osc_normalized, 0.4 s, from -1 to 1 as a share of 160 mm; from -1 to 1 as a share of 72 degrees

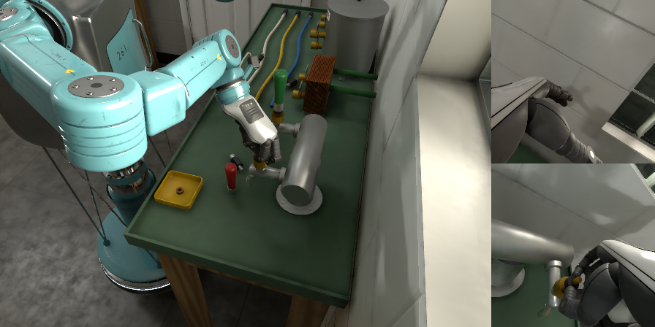R 455 -266 199, 1 2 -100, 64 -77 -1, 6, tips 17 32 106, 18 62 107, 6 44 63. L 485 -3 550, 36 -86 -35, -92 -38 -1, 96, tips 15 12 123, 21 -106 124, 4 -106 125. Base. Camera 453 -746 704, -4 68 -74, 100 4 -2

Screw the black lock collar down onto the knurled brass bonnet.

[-0.013, 0.013, -0.001, -0.002, 0.003, -0.636, 1.00, 0.000, 0.000, 0.000, 0.000, 0.000, 0.000, 0.000, 0.000, 0.000, 0.000, 0.000, 0.000, 0.000, 0.000, 0.000, -1.00, 0.000, 0.000, 0.000, 0.000, 0.000, 0.000, 0.000, 0.000, 0.000, 0.000, 0.000, 0.000]
